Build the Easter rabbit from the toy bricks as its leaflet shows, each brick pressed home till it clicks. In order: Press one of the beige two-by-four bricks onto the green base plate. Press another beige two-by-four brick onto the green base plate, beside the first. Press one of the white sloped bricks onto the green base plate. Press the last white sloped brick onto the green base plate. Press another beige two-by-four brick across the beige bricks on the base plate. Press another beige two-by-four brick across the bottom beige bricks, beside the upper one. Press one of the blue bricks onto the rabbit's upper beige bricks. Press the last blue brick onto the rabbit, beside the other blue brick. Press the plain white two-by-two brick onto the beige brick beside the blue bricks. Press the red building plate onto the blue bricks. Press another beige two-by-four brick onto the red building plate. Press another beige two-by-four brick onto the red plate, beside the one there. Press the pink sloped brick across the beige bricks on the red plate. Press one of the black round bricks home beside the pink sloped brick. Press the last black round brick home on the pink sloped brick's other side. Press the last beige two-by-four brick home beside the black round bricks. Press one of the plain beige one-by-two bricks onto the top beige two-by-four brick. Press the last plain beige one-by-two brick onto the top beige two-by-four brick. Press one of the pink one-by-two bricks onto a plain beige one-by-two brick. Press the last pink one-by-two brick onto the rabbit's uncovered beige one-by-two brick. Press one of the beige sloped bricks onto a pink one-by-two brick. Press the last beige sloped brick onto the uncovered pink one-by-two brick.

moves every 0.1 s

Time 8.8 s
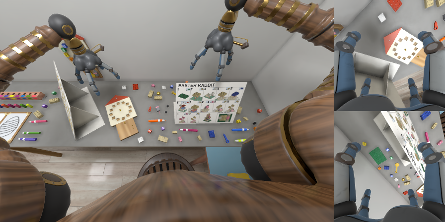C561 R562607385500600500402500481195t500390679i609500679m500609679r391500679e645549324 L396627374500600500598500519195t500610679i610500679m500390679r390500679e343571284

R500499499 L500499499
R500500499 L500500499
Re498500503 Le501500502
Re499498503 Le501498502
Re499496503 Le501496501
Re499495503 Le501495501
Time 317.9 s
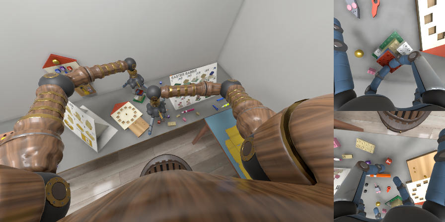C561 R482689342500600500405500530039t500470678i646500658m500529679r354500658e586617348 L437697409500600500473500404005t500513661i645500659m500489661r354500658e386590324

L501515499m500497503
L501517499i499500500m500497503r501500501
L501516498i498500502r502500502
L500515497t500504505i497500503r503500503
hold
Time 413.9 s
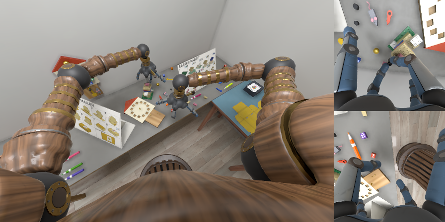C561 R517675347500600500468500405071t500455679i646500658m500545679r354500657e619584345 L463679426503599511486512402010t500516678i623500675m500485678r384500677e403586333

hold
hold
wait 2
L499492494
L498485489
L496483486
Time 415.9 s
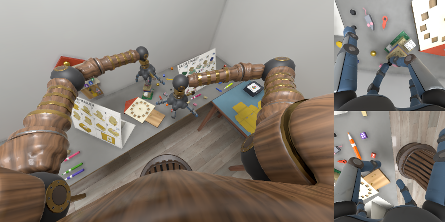C561 R517675347500600500468500405071t500455679i646500658m500545679r354500657e619584345 L462679420503599511486512402010t500516678i623500675m500485678r384500677e397586330

hold
hold
L499503499
L498508499
L498510499
L498509500501500499500
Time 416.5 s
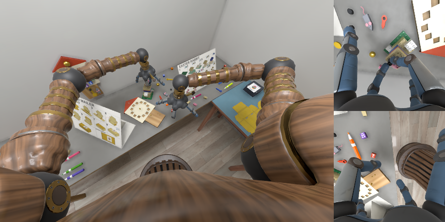C561 R517675347500600500468500405071t500455679i646500658m500545679r354500657e619584345 L462682420503599511486511402010t500516678i623500675m500485678r384500677e398588330

L498507499
L497505498e503502501
L498503499
L499501499
L500502499
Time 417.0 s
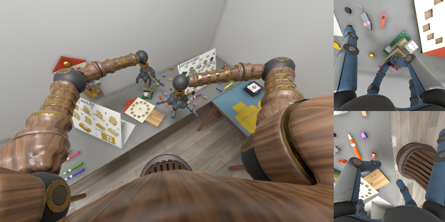C561 R517675347500600500468500405071t500455679i646500658m500545679r354500657e619584345 L461685420504599512486512402010t500516678i623500675m500485678r384500677e398589330

L499502499
L499502498
L499503498
L499503498
L499503498
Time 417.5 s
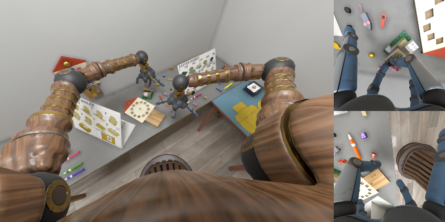C561 R517675347500600500468500405071t500455679i646500658m500545679r354500657e619584346 L461686420504599512486513402010t500514677i623500675m500485679r384500677e398590330

L499504498t500495497m500511494
hold
hold
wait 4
L499502498
L499500498
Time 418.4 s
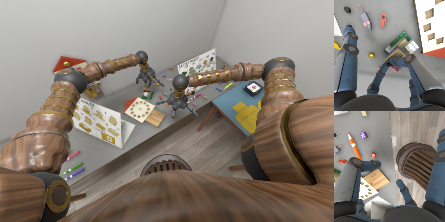C561 R517675347500600500468500405071t500455679i646500658m500545679r354500657e619584346 L461686420504599512486513402010t500514677i623500675m500484678r384500677e398590330

L499498498
L499496498t500495498m499512494
L499496498
L500496498
L500498498
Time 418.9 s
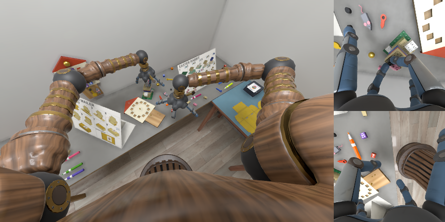C561 R517675347500600500468500405071t500455679i646500658m500545679r354500657e619584345 L461685420504599512486512402010t500516678i623500675m500486678r384500677e397589330

L499500498
L499501498
L499502499
L499502499
L500502499
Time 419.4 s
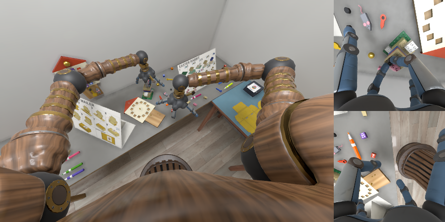C561 R517675347500600500468500405071t500455679i646500658m500545679r354500657e619584345 L461686420504599512486512402010t500516678i623500675m500486678r384500677e398590330

L500502499t500492496m501510495
L499502498
L499502498
L499502499
L499502499
